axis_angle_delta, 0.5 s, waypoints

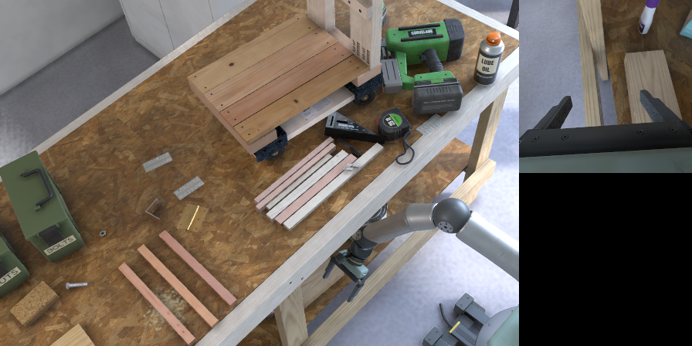R 619 296 385, 4 62 -79, 100 -7 -1, 110. Base. Camera -33 961 2347, 49 -33 -80, -68 -72 -12

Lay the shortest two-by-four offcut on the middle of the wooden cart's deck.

position: 9.6 1.2 -0.6; rotation: -0.15 -0.98 0.12 0.5
base: 0.0 0.0 0.0
